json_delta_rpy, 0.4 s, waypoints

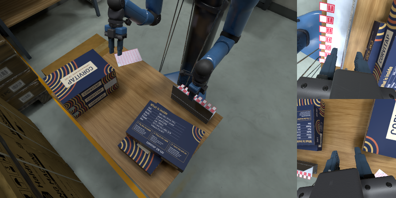R 449 -148 1007, 40 24 -88, 34 -94 -10, 36. L 278 245 842, 0 0 -100, 100 3 0, 40. Base. Camera 807 444 1694, -35 -36 -86, -70 71 -1

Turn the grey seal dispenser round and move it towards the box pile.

{"right": {"position": {"x": -0.7, "y": 0.3, "z": -0.7}, "rotation": {"roll": 0.1, "pitch": -0.1, "yaw": -0.5}}, "left": {"position": {"x": 0.6, "y": -0.6, "z": -60.4}, "rotation": {"roll": -0.1, "pitch": 0.0, "yaw": 0.1}}, "base": {"forward": 0.2, "left": 0.2, "turn_left": 0.0}}
